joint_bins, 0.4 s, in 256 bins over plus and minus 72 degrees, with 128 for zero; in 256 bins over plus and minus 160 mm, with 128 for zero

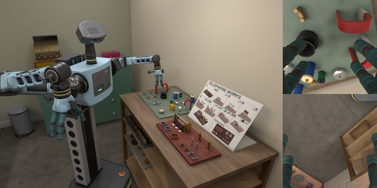R joints 60 125 -38 121 119 -103 -83, 249 -459 312, 0 1 -100, 0 100 1, 112, tips 19 -66 131, 19 66 131, -19 66 131, -19 -66 131. L joints 115 115 -108 103 -100 88 94, 314 591 126, 15 5 -99, -27 96 1, 66, tips 19 41 131, 19 -41 131, -19 -41 131, -19 41 131. Torso joints 692. Base. Camera 755 -939 735, -34 85 -41, 93 37 -1

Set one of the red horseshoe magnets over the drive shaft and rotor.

128 128 127 128 128 128 128 255 128 128 128 128 128 128 128 128 128 128 128 128 129 132 126 121 127 124 124 151 128 128 128 128 128 128 128 128 128 128 128 128 129 128 128 128
